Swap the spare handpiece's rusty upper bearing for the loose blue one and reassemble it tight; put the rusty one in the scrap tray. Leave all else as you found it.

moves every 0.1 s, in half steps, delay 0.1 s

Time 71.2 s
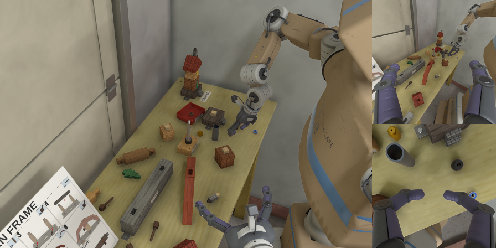C540 R559744530481595523576500565031t500476630i500524630e588641555 L531659379484522596597488519126t500575646i500426647e588661283

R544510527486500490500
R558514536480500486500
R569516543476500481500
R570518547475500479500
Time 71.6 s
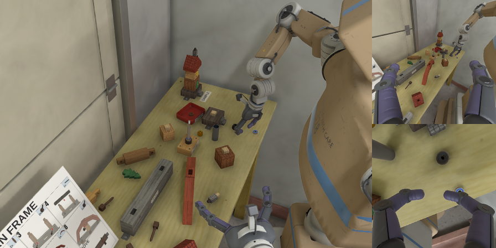C540 R570747537491599511576500565031t500476630i500524630e603638559 L532659379484522596597488519126t500575646i500426647e588661283

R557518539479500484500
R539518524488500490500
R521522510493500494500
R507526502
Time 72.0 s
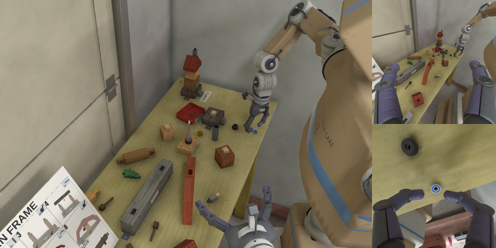C540 R579752543500600500576500565031t500476630i500524630e608637560 L532659379484522596597488520126t500575646i500426647e588661283

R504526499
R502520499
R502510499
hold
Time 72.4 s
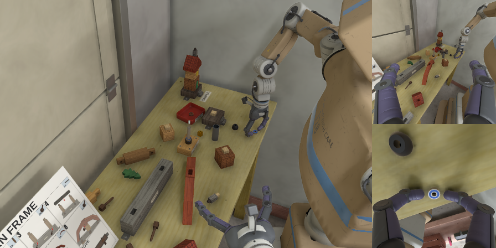C540 R580756543500600500576500565031t500476630i500524630e605639559 L532659379484522596597488520126t500575646i500426647e588661283

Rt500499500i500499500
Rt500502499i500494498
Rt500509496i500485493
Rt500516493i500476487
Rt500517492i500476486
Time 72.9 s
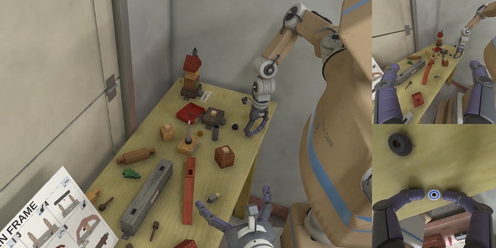C540 R580757543500600500576500565017t500481627i500515626e605640559 L532659379484522596597488520126t500575646i500426647e588661283

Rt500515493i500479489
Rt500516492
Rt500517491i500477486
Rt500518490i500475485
